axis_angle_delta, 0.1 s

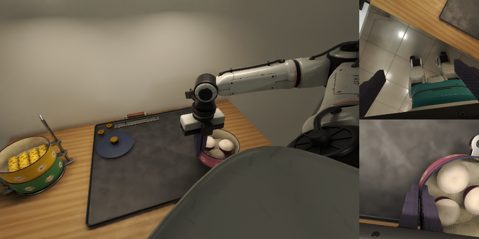R 314 -433 69, 0 0 -100, -58 -82 0, 4. L 333 68 469, 0 0 -100, 0 -100 0, 128. Base. Head -53 39. Camera 122 -68 551, 47 -62 -63, -79 -61 0

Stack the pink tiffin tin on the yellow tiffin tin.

right position: 0.0 0.0 1.2; rotation: -0.85 0.50 0.17 0.3; gripper: 0.0
left position: 0.0 0.0 0.0
base: 0.0 0.0 0.0
